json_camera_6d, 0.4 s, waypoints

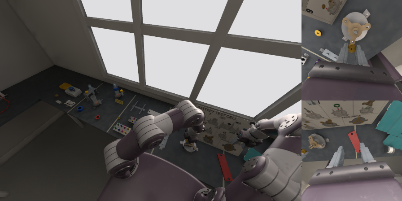R 556 279 669, -1 67 74, 94 25 -22, 50. L 277 302 793, 0 66 75, 11 74 -66, 24. Base. Camera 913, 0 -66 -75
{"right": {"position": [0.556, 0.279, 0.669], "rotation": [0.331, -0.699, 0.634, 0.943, 0.249, -0.218], "gripper": 0.050}, "left": {"position": [0.277, 0.302, 0.793], "rotation": [0.994, -0.080, 0.075, 0.110, 0.744, -0.660], "gripper": 0.024}, "base": [0.000, 0.000, 0.000]}

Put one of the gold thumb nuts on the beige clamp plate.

{"right": {"position": [0.556, 0.278, 0.669], "rotation": [0.331, -0.699, 0.634, 0.944, 0.249, -0.218], "gripper": 0.050}, "left": {"position": [0.277, 0.315, 0.808], "rotation": [0.993, -0.095, 0.077, 0.122, 0.742, -0.659], "gripper": 0.016}, "base": [0.000, 0.000, 0.000]}
